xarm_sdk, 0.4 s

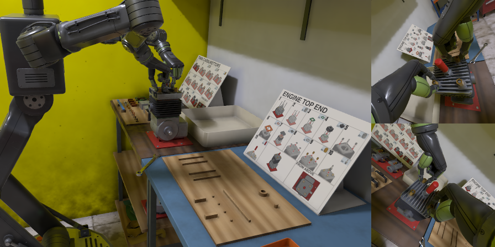R 453 -33 241, 7 7 -100, 98 17 8, 1, tips 15 35 124, 16 58 125, 6 44 65, -10 41 58, -21 40 53. L 524 39 237, -2 -8 -100, -45 89 -6, 1, tips 15 -35 124, 17 -58 126, 7 -44 64, -10 -41 57, -22 -41 52. Base. Camera 103 -1226 559, 34 87 -35, 94 -35 4
right.set_servo_cartesian([452.9, -33.4, 241.4, 175.4, -3.1, 100.1])
right.set_gripper_position(10)
right.move_thumb(15.3, 35.3, 123.6)
right.move_index(15.8, 58.3, 125.3)
right.move_middle(6.5, 44.5, 65.4)
right.move_ring(-9.6, 40.6, 57.7)
right.move_little(-21.3, 40.1, 52.5)
left.set_servo_cartesian([524.1, 38.6, 237.2, -176.3, -3.4, -153.5])
left.set_gripper_position(4)
left.move_thumb(15.0, -35.5, 124.4)
left.move_index(16.9, -58.1, 126.4)
left.move_middle(6.6, -43.9, 64.4)
left.move_ring(-9.6, -41.2, 57.4)
left.move_little(-21.7, -41.5, 51.8)
base.move(0.0, 0.0, 0.0)

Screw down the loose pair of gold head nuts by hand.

right.set_servo_cartesian([451.4, -32.7, 241.3, 176.2, -2.8, 60.1])
right.set_gripper_position(0)
right.move_thumb(16.2, 45.6, 120.1)
right.move_index(17.8, 46.1, 121.4)
right.move_middle(6.5, 44.5, 62.7)
right.move_ring(-10.6, 42.2, 56.2)
right.move_little(-21.6, 41.8, 50.9)
left.set_servo_cartesian([524.5, 39.1, 237.1, -175.8, -3.1, -194.6])
left.set_gripper_position(5)
left.move_thumb(17.0, -47.9, 120.5)
left.move_index(18.8, -42.2, 120.6)
left.move_middle(6.6, -44.9, 63.2)
left.move_ring(-10.6, -42.1, 55.7)
left.move_little(-21.6, -42.0, 51.2)
base.move(-0.1, 0.0, 0.0)
